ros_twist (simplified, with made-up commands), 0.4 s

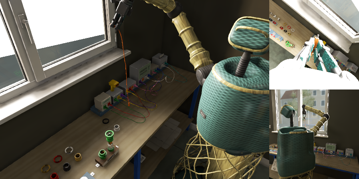R 633 -418 782, 42 -23 -88, -47 -88 0, 11. Camera 779 732 1162, -18 -79 -59, -98 22 1

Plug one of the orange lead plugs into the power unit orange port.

twist: {linear: {x: -0.011, y: 0.002, z: 0.003}, angular: {x: 0.00, y: 0.00, z: 0.01}}
gripper: {position: 0.001}
